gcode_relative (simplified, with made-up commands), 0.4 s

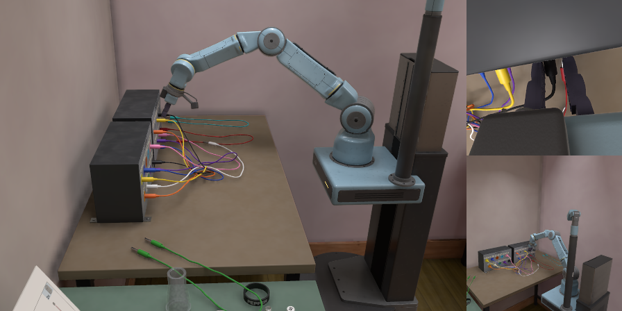R 766 -121 131, 43 0 -90, -2 -100 0, 20. Base. Camera 621 1566 748, -6 -90 -43, -100 6 1

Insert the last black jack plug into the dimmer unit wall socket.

G91 G1 X-14.9 Y2.6 Z31.6
